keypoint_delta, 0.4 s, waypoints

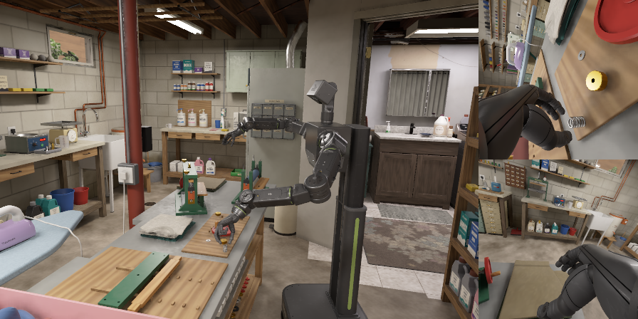R -73 356 2231, -35 88 -31, -75 -7 66, 64, tips 13 1 104, 18 77 106, 3 78 106, -10 78 102, -23 77 91. L -48 613 1282, 0 86 -51, 100 0 -1, 26, tips 12 -20 105, 20 -59 105, 5 -59 105, -8 -33 56, -18 -33 50. Base. Camera 667, 0 20 98, 100 -2 0

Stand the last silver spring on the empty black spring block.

R500500500497500503504500497t500500500i500500500m500500500r500500500l499503499 L500522500504500501495500501t500499500i500500500m500500500r500500500l500500500 B500500500
